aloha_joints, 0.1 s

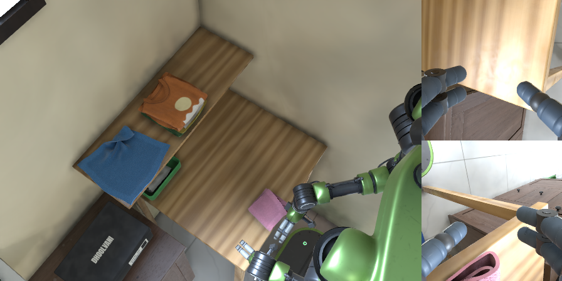R joints -45 -22 105 3 -81 -43, 248 48 828, 2 69 -72, 3 72 69, 50, tips 0 -34 146, 12 33 147, -12 33 146. L joints 9 -35 125 10 -94 -17, 315 192 895, 60 -24 -76, -79 0 -62, 50, tips 0 34 145, 12 -33 146, -12 -33 146. Torso joints 735. Base. Camera 183 499 2493, 28 -34 -90, -81 -58 -4
[0.151, -0.609, 2.177, 0.174, -1.642, -0.294, 0.40, 0.000, 0.034, 0.145, 0.012, -0.033, 0.146, -0.012, -0.033, 0.146, -0.786, -0.376, 1.832, 0.051, -1.411, -0.754, 0.40, 0.000, -0.034, 0.146, 0.012, 0.033, 0.147, -0.012, 0.033, 0.146, 0.735, 0.000, 0.000, 0.000]

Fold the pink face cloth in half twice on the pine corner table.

[0.144, -0.608, 2.176, 0.174, -1.640, -0.287, 0.40, 0.000, 0.035, 0.145, 0.012, -0.033, 0.146, -0.012, -0.034, 0.146, -0.776, -0.404, 1.858, 0.075, -1.435, -0.676, 0.40, 0.000, -0.034, 0.146, 0.012, 0.033, 0.147, -0.012, 0.034, 0.147, 0.735, 0.000, 0.000, 0.000]
